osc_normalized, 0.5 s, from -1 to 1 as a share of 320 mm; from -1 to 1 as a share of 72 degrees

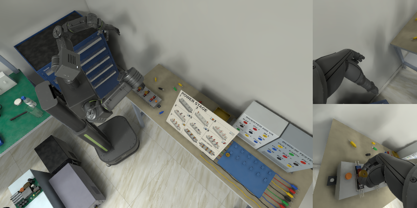R 431 -27 68, 0 0 -100, 92 -40 0, 18, tips 13 24 104, 17 55 105, 3 55 105, -10 52 102, -24 53 92. L 448 331 312, 0 0 -100, -100 0 0, 81, tips 13 10 103, 18 -89 104, 3 -90 105, -11 -90 102, -24 -88 86. Base. Camera 183 -784 1211, 21 42 -88, 83 -55 -7

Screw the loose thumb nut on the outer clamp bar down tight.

[0.003, -0.001, 0.002, 0.001, 0.001, -0.310, 0.96, 0.003, 0.011, -0.007, 0.001, -0.005, -0.002, -0.001, -0.009, -0.003, 0.000, 0.000, 0.000, 0.000, 0.000, 0.000, 0.000, 0.000, 0.000, 0.000, 0.000, 0.000, -1.00, 0.000, 0.000, 0.000, 0.000, 0.000, 0.000, 0.000, 0.000, 0.000, 0.000, 0.000, 0.000, 0.000, 0.000, 0.000, 0.000, 0.000, 0.000]
